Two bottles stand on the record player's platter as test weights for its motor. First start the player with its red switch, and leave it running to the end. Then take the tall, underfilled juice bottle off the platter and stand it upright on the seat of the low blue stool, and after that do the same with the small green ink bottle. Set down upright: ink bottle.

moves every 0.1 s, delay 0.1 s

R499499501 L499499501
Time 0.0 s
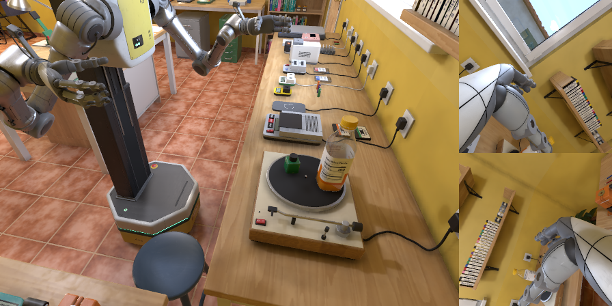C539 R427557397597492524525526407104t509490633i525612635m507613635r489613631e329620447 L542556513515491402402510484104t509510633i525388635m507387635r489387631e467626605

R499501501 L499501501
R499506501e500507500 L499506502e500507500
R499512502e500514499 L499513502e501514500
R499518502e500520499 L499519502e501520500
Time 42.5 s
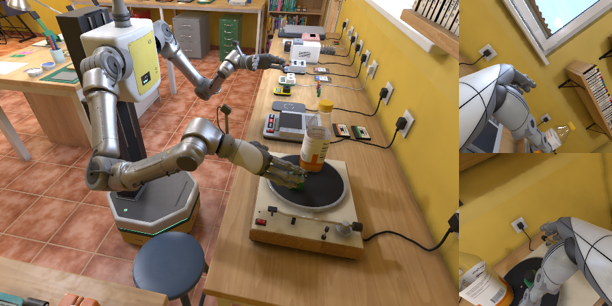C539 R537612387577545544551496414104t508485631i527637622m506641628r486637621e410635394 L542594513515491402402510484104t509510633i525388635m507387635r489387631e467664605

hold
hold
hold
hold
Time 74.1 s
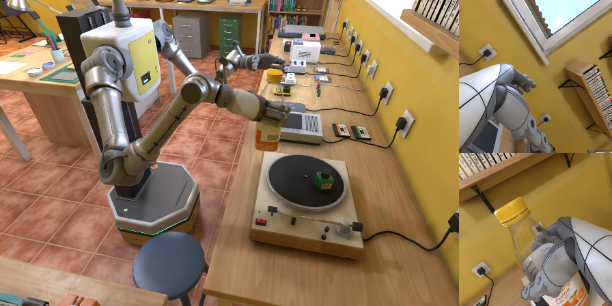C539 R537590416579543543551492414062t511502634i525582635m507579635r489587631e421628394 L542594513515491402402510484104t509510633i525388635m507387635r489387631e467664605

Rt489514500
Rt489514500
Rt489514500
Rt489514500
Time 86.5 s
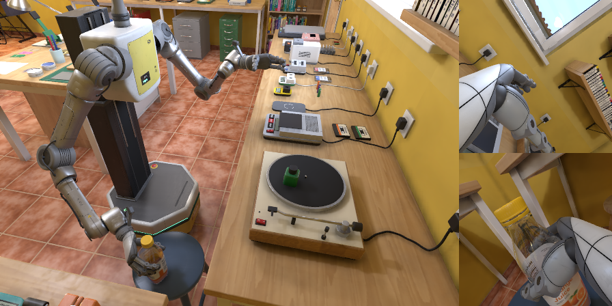C539 R438721374590544491494492401062t511503634i526582635m507579635r489587631e334661447 L542594513515491402402510484104t509510633i525388635m507387635r489387631e467664605

Rt490514500
Rt490514500
Rt490514500
Rt490514500
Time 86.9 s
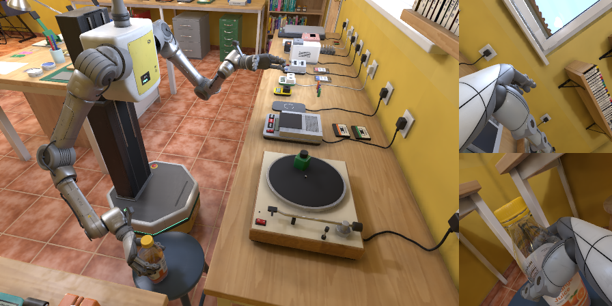C539 R438721374589544491494492401062t511503634i526582635m507579635r489587631e334661447 L542594513515491402402510484104t509510633i525388635m507387635r489387631e467664605

Rt489514500
Rt489514500
Rt489514500
Rt490514500
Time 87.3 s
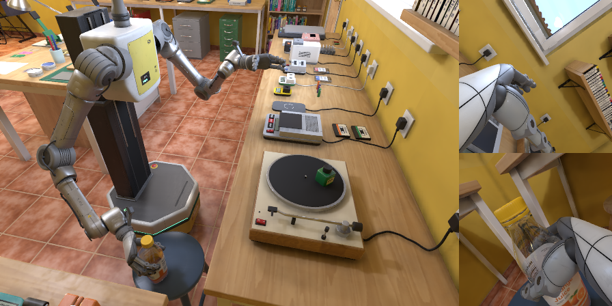C539 R438721374589544491494492401062t511503634i526582635m507579635r489587631e334661447 L542594513515491402402510484104t509510633i525388635m507387635r489387631e467664605

Rt490514500
Rt490514500
Rt490514500
Rt490514500
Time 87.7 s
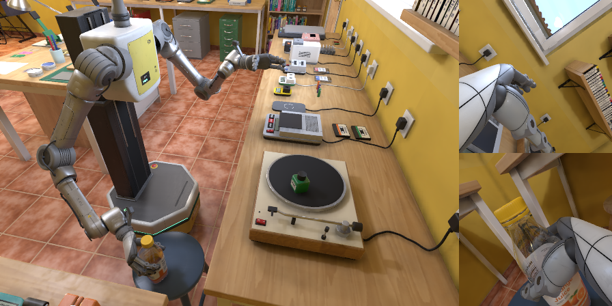C539 R438721374589544491494492401062t511503634i526582635m507579635r489587631e334661447 L542594513515491402402510484104t509510633i525388635m507387635r489387631e467664605

Rt490514500
Rt490514500
Rt490514500
Rt490514500
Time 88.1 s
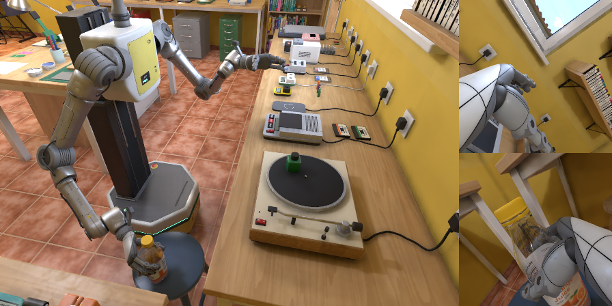C539 R438721374589544491494492401062t511503634i526582635m507579635r489587631e334661447 L542594513515491402402510484104t509510633i525388635m507387635r489387631e467664605

Rt490514500
Rt490514500
Rt490514500
Rt490514500
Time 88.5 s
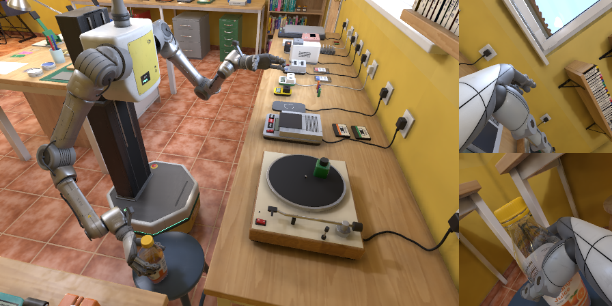C539 R438721374589544491494492401062t511503634i526582635m507579635r489587631e334661447 L542594513515491402402510484104t509510633i525388635m507387635r489387631e467664605

Rt490514500r501496500
Rt490514500
Rt490514500
Rt490514500
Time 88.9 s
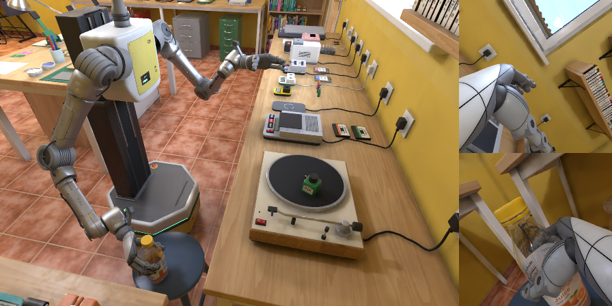C539 R438721374589544491494492401062t511503634i526582635m507579635r490587631e334661447 L542594513515491402402510484104t509510633i525388635m507387635r489387631e467664605

Rt490514500
Rt490514500
Rt490514500
Rt490514500
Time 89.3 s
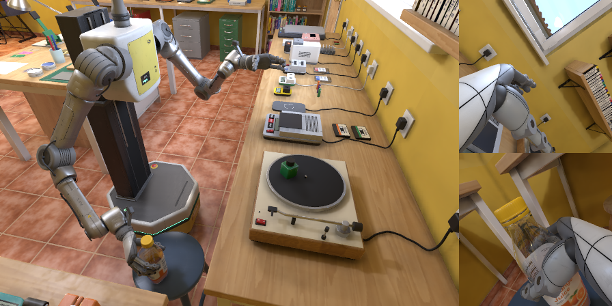C539 R438721374589544491494492401062t511503634i526582635m507579635r490587631e334661447 L542594513515491402402510484104t509510633i525388635m507387635r489387631e467664605

Rt490514500
Rt490514500
Rt490514500
Rt490514500
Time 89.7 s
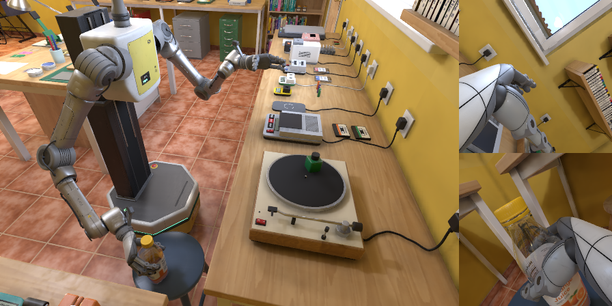C539 R438721374589544491494492401062t511503634i526582635m507579635r490587631e334661447 L542594513515491402402510484104t509510633i525388635m507387635r489387631e467664605

Rt490514500
Rt490514500m501498499
Rt490514500
Rt491513500
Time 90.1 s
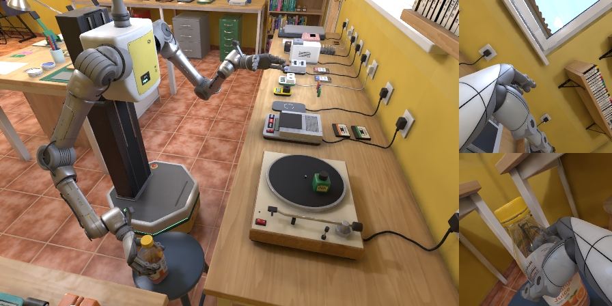C539 R438721374589544491494492401062t511503634i526582635m508579635r490587631e334661447 L542594513515491402402510484104t509510633i525388635m507387635r489387631e467664605

R500499500t495506500i500498500m500499500r500498500
R500500500t500499500i500501500m499500500r500501500
Rm499501500
Rr500501500
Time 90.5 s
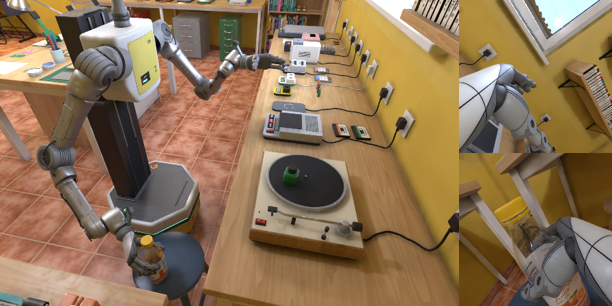C539 R438721374589544491494492401065t510501633i526584635m507580635r490588631e334661446 L542594513515491402402510484104t509510633i525388635m507387635r489387631e467664605

Rt500500501i500501500m500501500r500501500
R500500502t500499500m500502500r500502500
Rt499496500i500505500m500507500r500506500
R499499503t499493500i499513500m500514500r499510500
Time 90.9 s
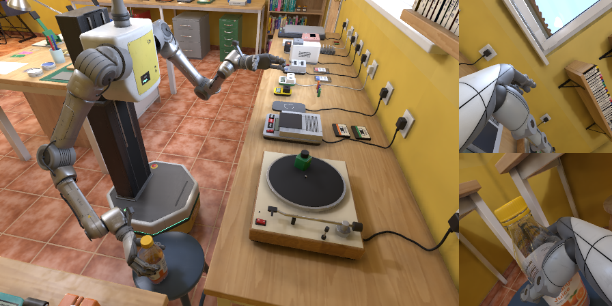C539 R438721374589544491494492401069t510499634i526586635m507582635r490590631e334661447 L542594513515491402402510484104t509510633i525388635m507387635r489387631e467664605

R498498503t498490499i498521499m500518500r499512500
R497497503t498489497i498523498m500518500r499512500
R494493503t499488495i498514499m499515500r499511500
R491487503t499488493i500507499m499513499r500510499
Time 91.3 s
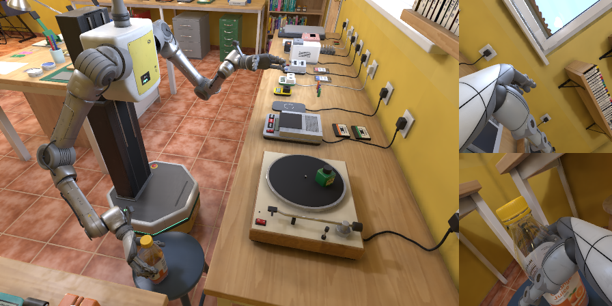C539 R438721375589544491494492401104t508486632i524611634m507604636r489605631e332660448 L542594513515491402402510484104t509510633i525388635m507387635r489387631e467664605

R485476502i501504498m500511497r500511497
R480465502t499495497i501505497m500509496r500509497
R480455502499498501500t500499500
R485448502498496503500t500499500i500502499
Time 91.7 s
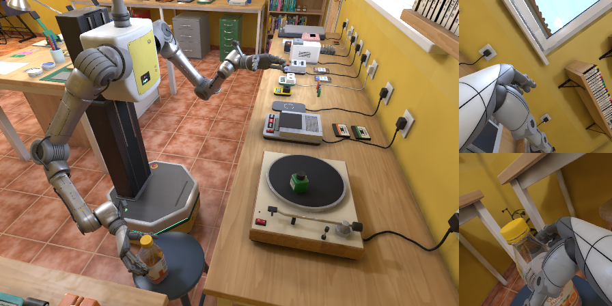C539 R431709376589544491494492401104t507477626i525617632m506617632r489618629e323654451 L542594513515491402402510484104t509510633i525388635m507387635r489387631e467664605

R494444499498494506500t500502500m500501500
R503443497498493508500t500503500
R510442495497491509500t500503501
R514443495496490510500t500502501
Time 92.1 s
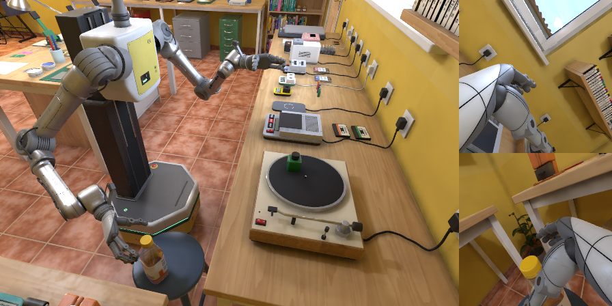C539 R429687375585553497503489401104t508479627i525618631m506619632r489619628e315645448 L542594513515491402402510484104t509510633i525388635m507387635r489387631e467664605

R516443495496490511500t500502501
R516443495496491511500t500503502
R519444496497491510500t500503502
R523446498497491510500
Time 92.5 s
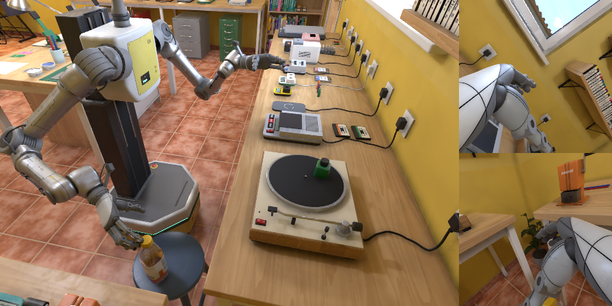C539 R436664373575566505519486403104t508482629i525618631m506619632r489619628e315634431 L542594513515491402402510484104t509510633i525388635m507387635r489387631e467664605

R528449500496490511500t500502501
R533452503496490511500
R539456506497491510500
R543460508497491510500
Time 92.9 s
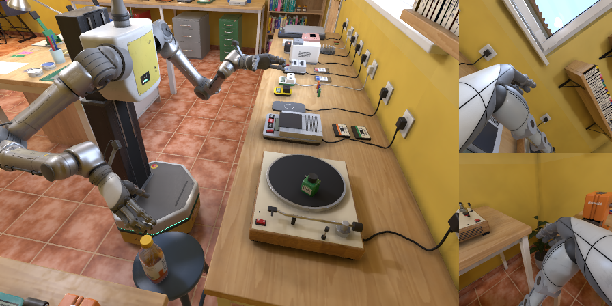C539 R448644373562578512535486407104t508484630i525618631m506619632r489619628e326619408 L542594513515491402402510484104t509510633i525388635m507387635r489387631e467664605

R546465510496491510500
R548470512497492509500
R550474514497493508500
R551478516497493508500
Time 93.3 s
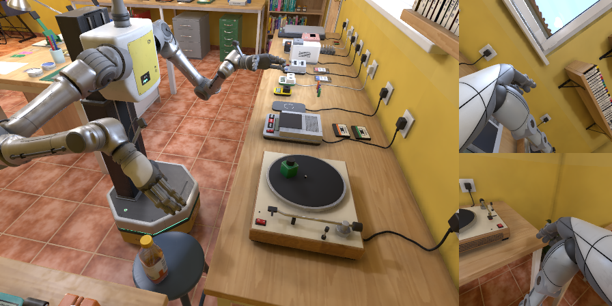C539 R470629378547587516549489413104t508484630i525618631m506619632r489619628e348602388 L542594513515491402402510484104t509510633i525388635m507387635r489387631e467664605

R551482517497493507500
R550485517498494506500e559446481
R545488515498495505500e555448489
R538489512498496504500e548482493 Le501500500
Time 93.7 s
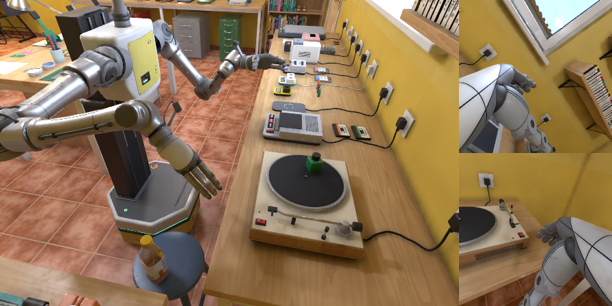C539 R489624384537591516557492418104t508484630i525618631m506619632r489619628e372580380 L542594513515491402402510484104t509510633i525388635m507387635r489387631e467664605

R534491511499496504500e544522494
R537492513499496504500e550534496
R545494516499495505500e563534501
R553490519498494505500
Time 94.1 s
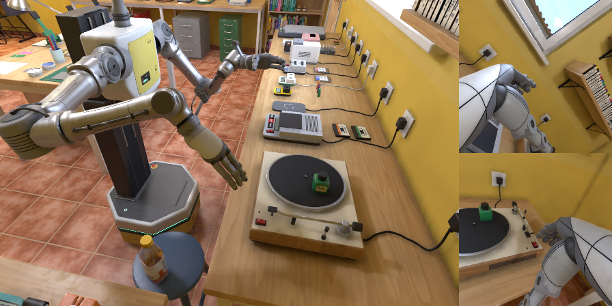C539 R504621388530594516561494421104t508484630i525618631m506619632r489619628e393590378 L542594513515491402402510484104t509510633i525388635m507387635r489387631e467663605

R555489521498494506500
R554488520497494506500
R553491520497495505500
R552495518498496503500
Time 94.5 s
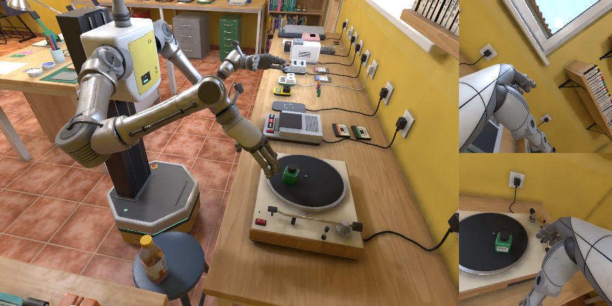C539 R527617396518597516569499427104t508484630i525618631m506619632r489619628e423594384 L542594513515491402402510484104t509510633i525388635m507387635r489387631e467664605

R547500515499497502500
R539504512e540507521
R527504509499500499500
R516503505
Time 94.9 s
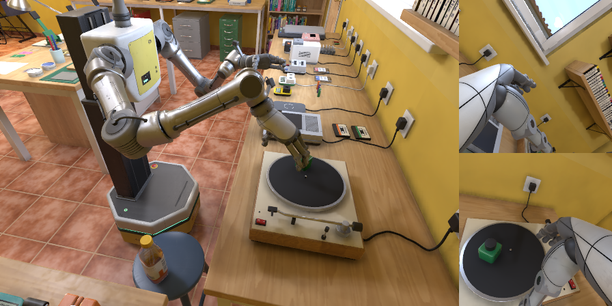C539 R546618401513598516571501430104t508484630i525618631m506619632r489619628e440595392 L542594513515491402402510484104t509510633i525388635m507387635r489387631e467664605

R506501502
hold
hold
hold
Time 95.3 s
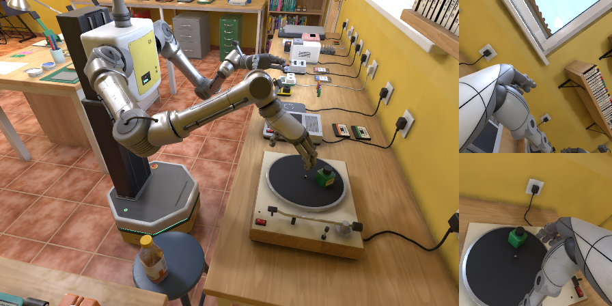C539 R549619402515598515571500430104t508484630i525618631m506619632r489619628e441596393 L542594513515491402402510484104t509510633i525388635m507387635r489387631e467664605

hold
Ri500499501m500499500r500495501
Rt500503502i500497503m500497502r499467500
Rt501505503i501495503m500495503r499433477
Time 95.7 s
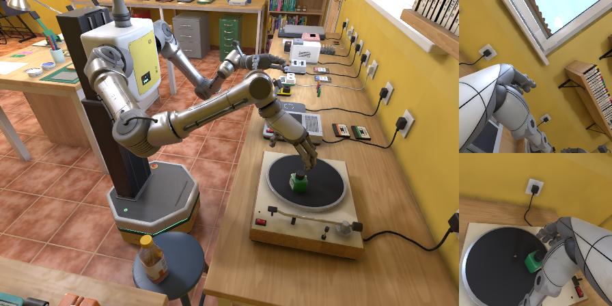C539 R549619402515598515571500430104t508484630i525618632m506619632r489615629e441596393 L542594513515491402402510484104t509510633i525388635m507387635r489387631e467664605

Rt501506503i501495503m500495503r500435450
Rt500504502r502463446
hold
Rr501501490
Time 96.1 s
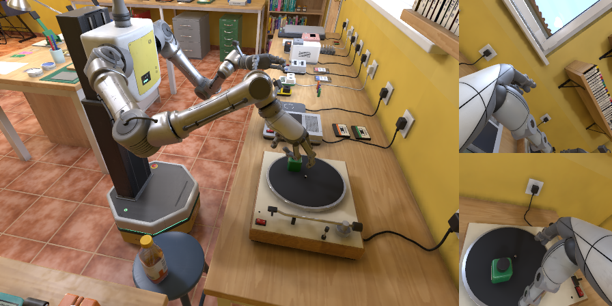C539 R549619402515598515571500430104t509490633i526611635m506613635r489543574e441596393 L542594513515491402402510484104t509510633i525388635m507387635r489387631e467664605

Rr500500497
Rr500500499
hold
hold
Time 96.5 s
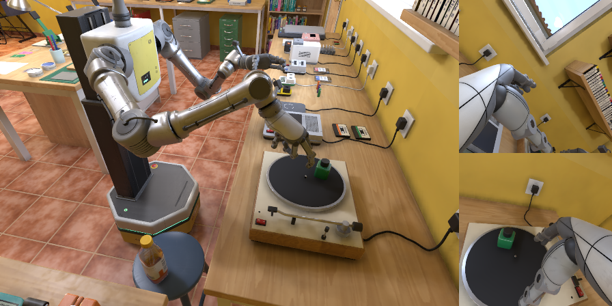C539 R549619402515598515571500430104t509490633i526611635m506613635r489543572e441596393 L542594513515491402402510484104t509510633i525388635m507387635r489387631e467664605

hold
hold
hold
hold
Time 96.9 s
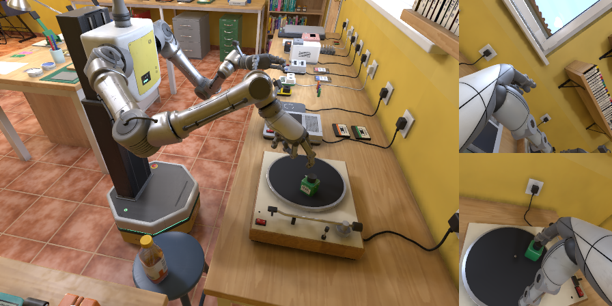C539 R549619402515598515571500430104t509490633i526611635m506613635r489543572e441596393 L542594513515491402402510484104t509510633i525388635m507387635r489387631e467664605

hold
hold
hold
hold
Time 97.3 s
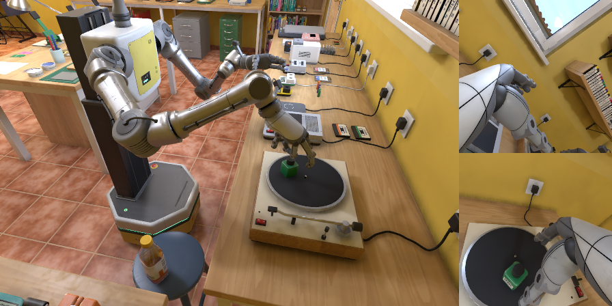C539 R549619402515598515571500430104t509490633i526611635m506613635r489543572e441596393 L542594513515491402402510484104t509510633i525388635m507387635r489387631e467664605

hold
hold
hold
hold
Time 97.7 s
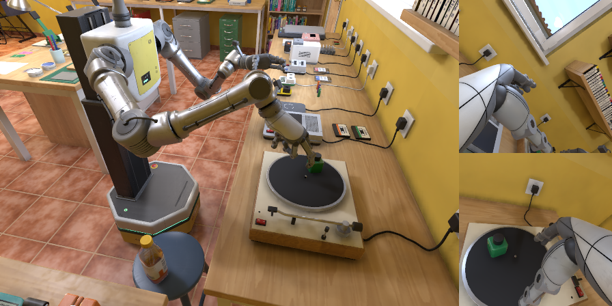C539 R549619402515598515571500430104t509490633i526611635m506613635r489543572e441596393 L542594513515491402402510484104t509510633i525388635m507387635r489387631e467664605

hold
hold
hold
hold
